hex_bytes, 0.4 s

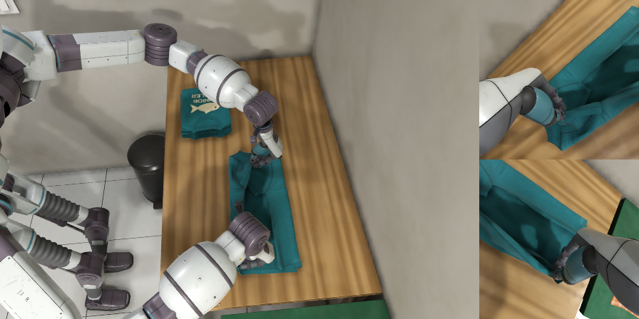R -24 1134 422, -53 85 -4, 85 53 6, 0, tips 22 49 154, 30 65 156, 9 62 155. L 24 1097 773, -51 86 3, -86 -51 6, 0, tips 21 -48 154, 31 -63 155, 6 -62 154. Base. Camera 1181, -2 81 58, 100 3 0

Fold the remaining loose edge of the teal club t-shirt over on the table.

80684A8138CF8017FEFFF8008008008008008008008008007EE6C08C07747AD868FFE800800800800800800800800800800800800
